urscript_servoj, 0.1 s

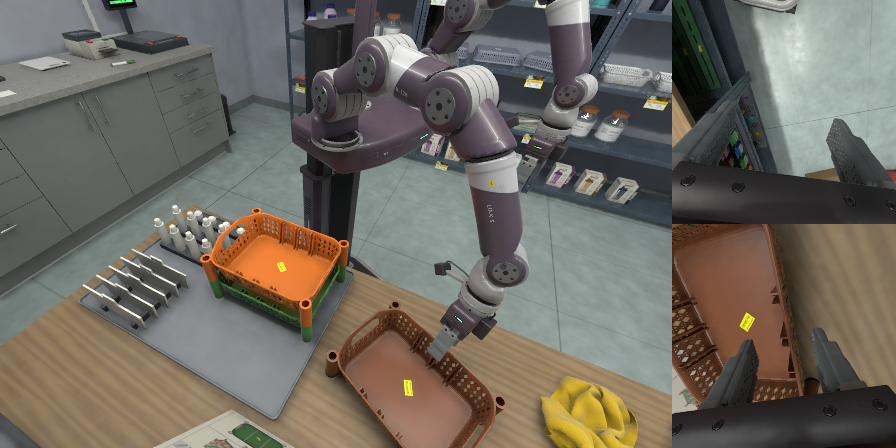R joints 5 55 26 66 -30 36 22, 526 -298 94, -1 -29 -96, 5 96 -29, 56. L joints -5 21 18 107 0 34 5, 424 159 252, 0 0 -100, 0 100 0, 94. Torso joints 832. Base. Camera 567 -671 680, -52 51 -68, 67 74 5
servoj([0.0942, 0.9601, 0.4519, 1.1536, -0.5182, 0.6241, 0.3879]) # right
rq_move(103) # right
servoj([-0.0832, 0.3684, 0.3227, 1.8647, -0.0021, 0.5855, 0.0849]) # left
rq_move(0) # left
set_torso([0.832])
set_base([0.000, 0.000, 0.0000])

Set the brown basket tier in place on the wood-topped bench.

servoj([0.1068, 1.0274, 0.4563, 1.1067, -0.5404, 0.5966, 0.4009]) # right
set_base([0.000, 0.000, 0.0004])
